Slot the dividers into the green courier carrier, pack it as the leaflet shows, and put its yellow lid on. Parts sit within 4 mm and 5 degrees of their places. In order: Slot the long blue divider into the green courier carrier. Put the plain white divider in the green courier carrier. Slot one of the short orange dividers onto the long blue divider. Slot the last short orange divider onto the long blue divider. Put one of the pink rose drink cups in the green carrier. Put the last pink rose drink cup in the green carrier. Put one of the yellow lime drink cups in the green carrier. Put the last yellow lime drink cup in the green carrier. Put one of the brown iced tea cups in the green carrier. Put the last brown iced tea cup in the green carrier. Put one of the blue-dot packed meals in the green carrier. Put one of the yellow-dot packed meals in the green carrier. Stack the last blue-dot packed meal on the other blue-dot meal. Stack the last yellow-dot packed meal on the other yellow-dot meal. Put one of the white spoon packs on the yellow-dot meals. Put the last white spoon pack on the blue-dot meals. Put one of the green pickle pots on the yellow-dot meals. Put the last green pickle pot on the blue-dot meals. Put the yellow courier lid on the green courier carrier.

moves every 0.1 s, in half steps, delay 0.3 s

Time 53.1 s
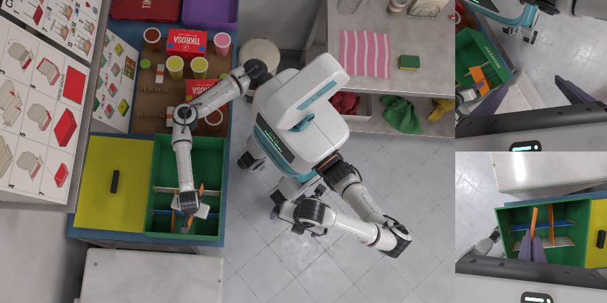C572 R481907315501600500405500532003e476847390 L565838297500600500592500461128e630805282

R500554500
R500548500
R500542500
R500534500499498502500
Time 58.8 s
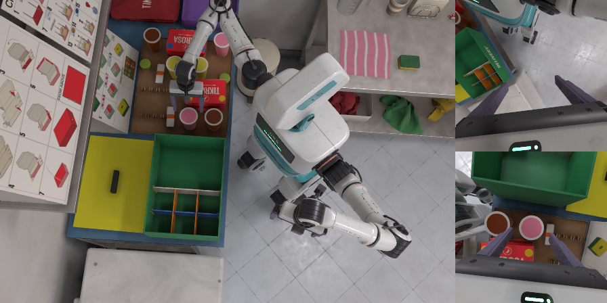C572 R474919428499599483400500506100e506853508 L565838297500600500592500461128e630805282

R501548492
R500538494
R498526495500500500473
R499516497
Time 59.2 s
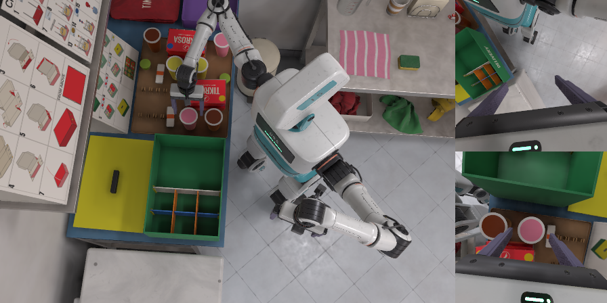C572 R474926427499598483400500506100e505852507 L565838297500600500592500461128e630805282

hold
R500502500
hold
hold
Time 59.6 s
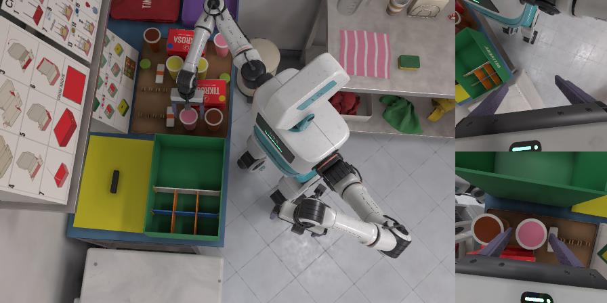C572 R473933426499598483400500506100e502852506 L565838297500600500592500461128e630805282

hold
R500500500500500500493
R500500500500500500504
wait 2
R497472501
R494442500
R492414497
R496396494e497508501
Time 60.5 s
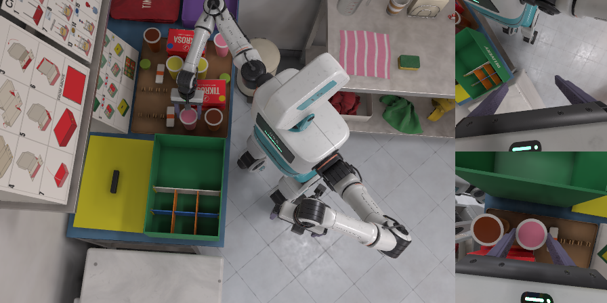C572 R474932426499599483400500506078e503852506 L565838297500600500592500461128e630805282

R498388487e480510491
R500392475
R496402456500504500500
R490412437500508500500
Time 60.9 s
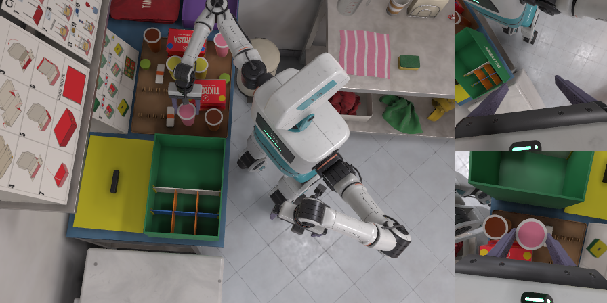C572 R472913425499598483400500506078e501853505 L565838297500600500592500461128e630805282

R484426420498516499500
R480444408497522501500
R477464398499524502500
R476478394499524502500e430476399
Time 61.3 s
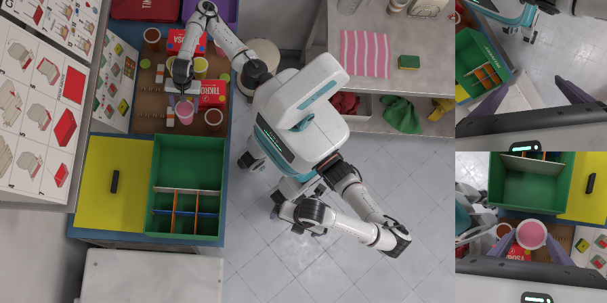C572 R471894417498599483400500509078e489851497 L565838297500600500592500461128e630805282

R477490392498524499500e444476400
R475494391497522501500e454482401
R474498393497520501500e464482398
R477500392497520501500
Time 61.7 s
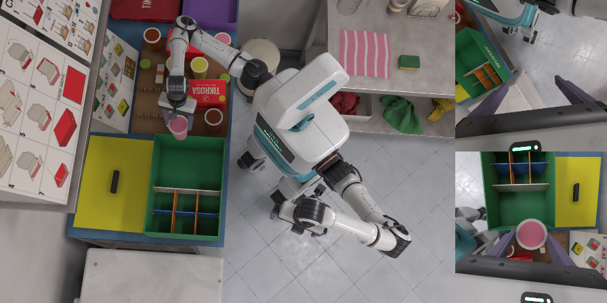C572 R467886395495599484404500527078e471846476 L565838297500600500592500461128e630805282

R475498391497522501500
R474498393497522501500
R474500393499520502500
R474500393499520502500
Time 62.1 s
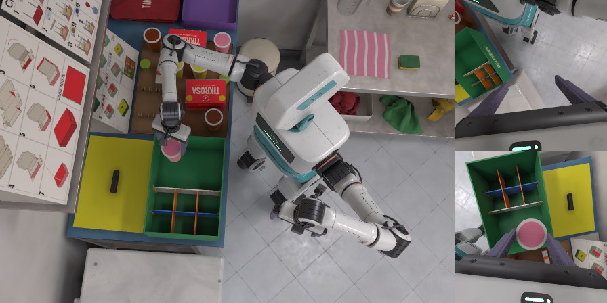C572 R461885369493599485410500544078e462842447 L565838297500600500592500461128e630805282

R474498393497518501500
R474498393497516501500
R472502393497516503500
R474506393497516503500
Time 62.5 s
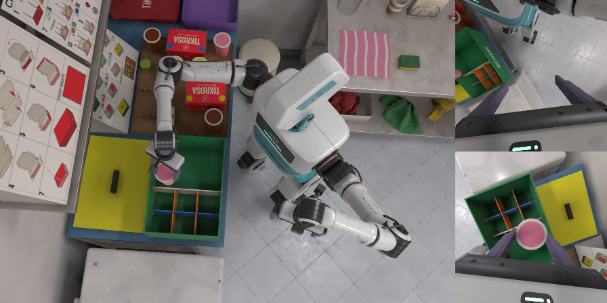C572 R455885345491599487418500558078e463839423 L565838296500600500592500461128e630805282

R475508404499518502500
R478512418499520502500
R482516443497516503500
R488518468497510503500
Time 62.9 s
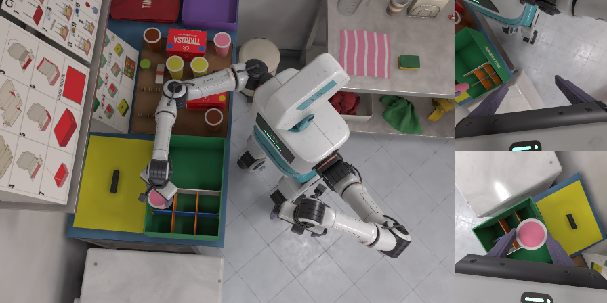C572 R451886322489599488426500567078e472838399 L565838296500600500592500461128e630805282

R491510488499506502500
R494502498499502502500
hold
hold
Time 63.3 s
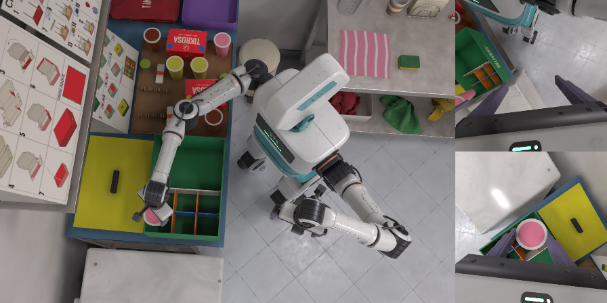C572 R448890311487599489434500575078e478839389 L565838296500600500592500461128e630805282

R499516502501500498500
R499534502
R499552502501500498500
R500562500
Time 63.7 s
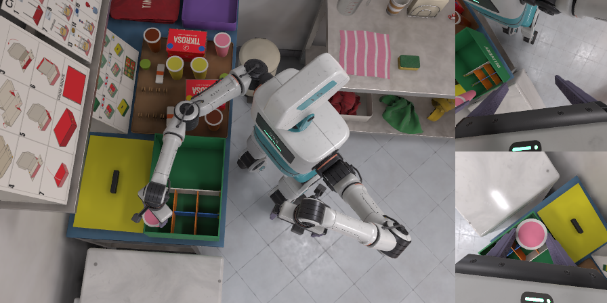C572 R447891311487598488434500575078e478840389 L565838297500600500592500461128e630805282

R502568501
R502566501
R500566500
R500568500
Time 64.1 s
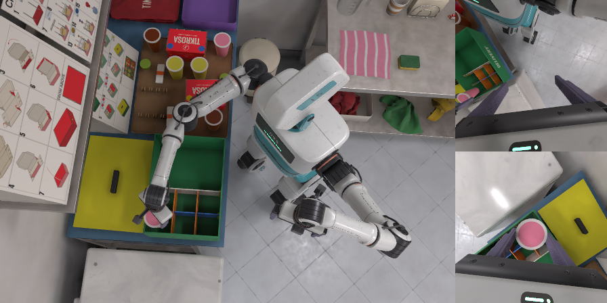C572 R447901311488599489434500575078e476845390 L565838296500600500592500461128e630805282

R500566500
R499562502
R500552500
R502540501
